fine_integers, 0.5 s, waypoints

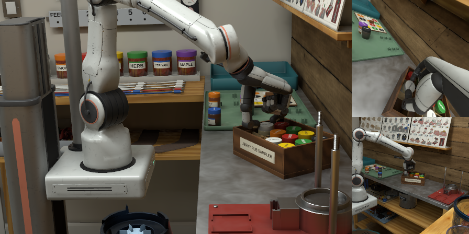R 530 -126 73, 6 8 -100, 85 52 9, 19, tips 25 39 155, 24 94 157, 9 64 89, -14 61 80, -31 59 73. Base. Camera 410 -1591 509, -8 96 -26, 100 7 -4
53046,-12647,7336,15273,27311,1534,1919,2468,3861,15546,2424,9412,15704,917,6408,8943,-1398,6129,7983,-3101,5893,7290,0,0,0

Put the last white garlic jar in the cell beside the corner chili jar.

53046,-12669,6490,15267,27278,1518,361,2569,6061,14646,2800,7311,14698,916,6400,8995,-1413,6160,7926,-3101,5993,7190,-10,0,3
